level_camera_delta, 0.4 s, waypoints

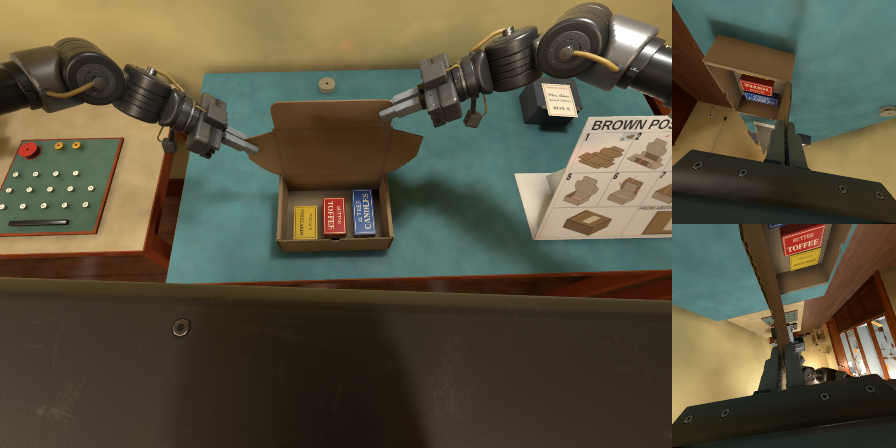R 93 458 426, -87 50 -2, 2 0 -100, 7. L -177 556 420, 72 70 1, -2 1 100, 2. Base. Camera 746, 0 92 40, 100 0 0

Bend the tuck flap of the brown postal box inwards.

R500502496510500500493 L500500500500500500498 B500500501
